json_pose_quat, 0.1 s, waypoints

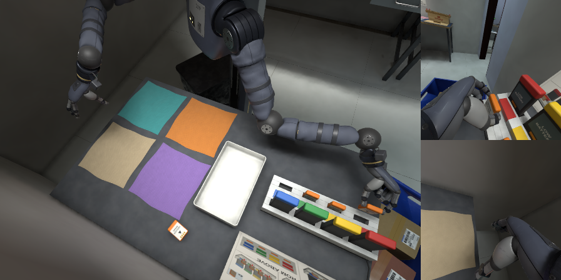R 623 21 200, 0 0 -100, 100 0 0, 96, tips 15 -12 123, 21 106 124, 4 106 125, -13 107 122, -28 104 102. L -74 823 117, 63 43 -64, 57 -82 0, 25, tips 15 -20 124, 15 -75 125, 6 -45 63, -10 -43 56, -22 -42 51. Base. Camera 425 732 891, -18 -45 -88, -88 48 -6
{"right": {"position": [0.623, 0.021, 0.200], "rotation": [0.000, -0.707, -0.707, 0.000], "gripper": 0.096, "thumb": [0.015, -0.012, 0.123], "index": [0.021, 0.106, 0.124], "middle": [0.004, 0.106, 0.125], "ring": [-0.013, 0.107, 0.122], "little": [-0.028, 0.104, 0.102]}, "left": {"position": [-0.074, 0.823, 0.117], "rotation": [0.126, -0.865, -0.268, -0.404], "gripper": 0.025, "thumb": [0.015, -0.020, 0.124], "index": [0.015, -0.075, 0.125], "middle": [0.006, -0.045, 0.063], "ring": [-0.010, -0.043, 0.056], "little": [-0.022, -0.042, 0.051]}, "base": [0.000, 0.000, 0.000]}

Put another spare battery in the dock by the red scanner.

{"left": {"position": [-0.065, 0.835, 0.114], "rotation": [0.142, -0.837, -0.259, -0.460], "gripper": 0.011, "thumb": [0.017, -0.039, 0.120], "index": [0.017, -0.057, 0.121], "ring": [-0.010, -0.041, 0.057], "little": [-0.021, -0.041, 0.051]}, "base": [0.000, 0.000, 0.001]}
